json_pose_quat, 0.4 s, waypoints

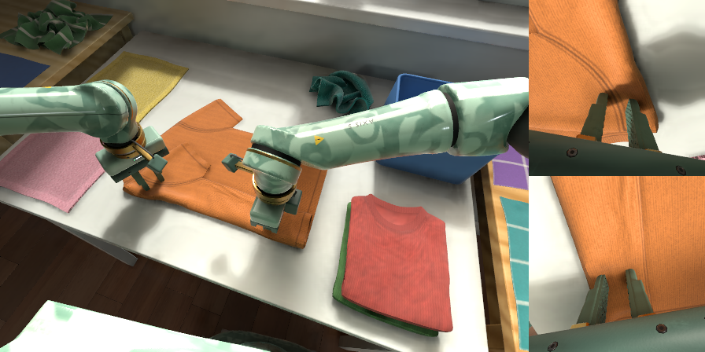R 394 39 17, 0 -1 -100, 99 -12 0, 23. L 429 317 17, -1 1 -100, -78 62 2, 24. Base. Head 12 57. Camera 187 14 500, 53 11 -84, 20 -98 0
{"right": {"position": [0.394, 0.039, 0.017], "rotation": [0.002, 0.750, 0.662, -0.004], "gripper": 0.023}, "left": {"position": [0.429, 0.317, 0.017], "rotation": [0.001, 0.436, -0.900, -0.008], "gripper": 0.024}, "base": [0.000, 0.000, 0.000], "head": [0.202, 1.001]}

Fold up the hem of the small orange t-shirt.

{"right": {"position": [0.385, 0.041, 0.015], "rotation": [0.001, 0.750, 0.662, -0.005]}, "left": {"position": [0.420, 0.319, 0.015], "rotation": [0.003, 0.436, -0.900, -0.009]}}
